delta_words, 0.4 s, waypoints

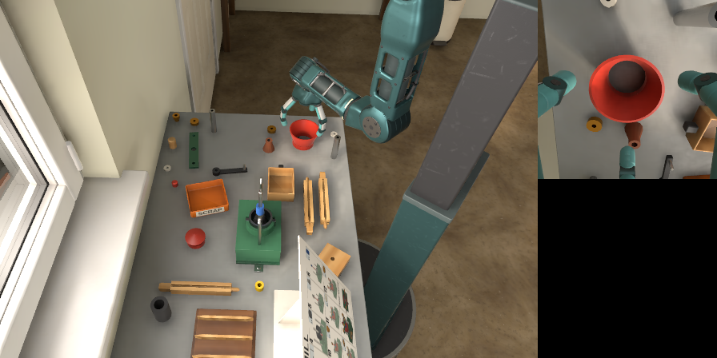R 138 940 1000, 0 100 0, -37 0 -93, 112, tips 0 -64 153, 55 32 153, -56 32 153. Base. Camera 1042, 2 78 63, 100 -3 0

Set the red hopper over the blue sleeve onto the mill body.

R right 1 down 45 away 1 tipaway 0 open 1t500500500i500501500m500500500 B500500500
